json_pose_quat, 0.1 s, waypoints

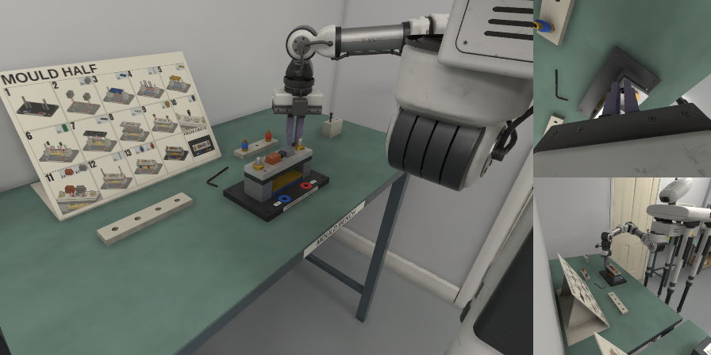R 605 -166 99, 1 0 -100, -63 -78 -1, 8. Base. Camera 137 403 418, 60 -62 -51, -70 -71 4
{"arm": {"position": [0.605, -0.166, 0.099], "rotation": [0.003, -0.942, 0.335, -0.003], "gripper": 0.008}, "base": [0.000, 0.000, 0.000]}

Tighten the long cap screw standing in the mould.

{"arm": {"position": [0.605, -0.163, 0.099], "rotation": [0.003, -0.975, 0.222, -0.003], "gripper": 0.012}}
